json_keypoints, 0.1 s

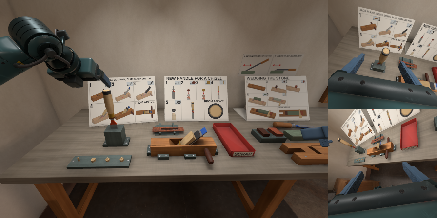R 260 -392 274, 70 37 -61, 11 -90 -43, 110. L 608 129 330, 77 -13 -63, -17 -99 1, 97. Base. Camera 119 -20 452, 87 -19 -45, -22 -98 0
{"right": {"points": [176.0, -436.9, 346.7, 253.1, -333.8, 301.4, 266.8, -450.4, 245.7]}, "left": {"points": [516.0, 145.4, 405.0, 598.2, 71.5, 330.1, 617.9, 187.1, 329.5]}, "base": [0.0, 0.0, 0.000]}

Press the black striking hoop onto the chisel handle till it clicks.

{"right": {"points": [175.9, -436.7, 346.8, 253.1, -333.6, 301.5, 266.8, -450.3, 245.8]}, "left": {"points": [489.4, 160.8, 430.9, 570.0, 81.4, 354.6, 591.9, 209.5, 355.1]}, "base": [-0.1, 0.0, 0.000]}
